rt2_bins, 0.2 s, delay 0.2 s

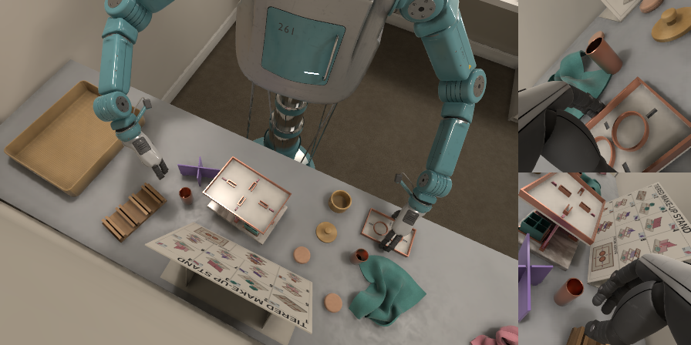R 471 -301 154, 0 0 -100, 54 84 0, 19, tips 15 30 125, 24 64 125, 6 64 126. L 376 447 17, 0 0 -100, -99 16 0, 96, tips 16 12 123, 24 -106 124, 7 -106 126. Base. Camera 798 73 1009, -43 -9 -90, -31 95 6

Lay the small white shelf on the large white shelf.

0 128 128 128 128 128 128 203 128 128 128 128 128 128 128 128 128 128 128 128 128 128 128 33 128 132 128 128 125 127 128 125 128 128 128 128
